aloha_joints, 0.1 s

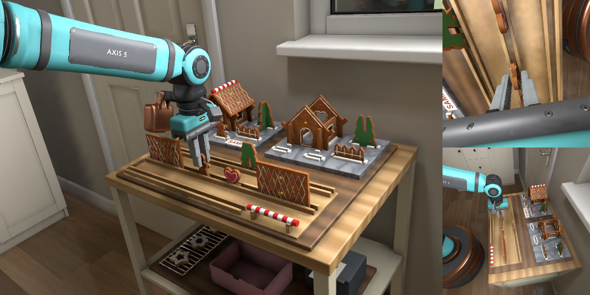R joints -16 0 111 0 68 -91, 615 159 68, 0 0 -100, -96 -29 0, 18. Camera 238 -586 482, 46 78 -42, 83 -55 -13
[-0.279, 0.004, 1.945, 0.002, 1.191, -1.582, 0.16]

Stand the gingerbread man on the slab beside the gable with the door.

[-0.279, 0.004, 1.944, 0.002, 1.193, -1.582, 0.06]
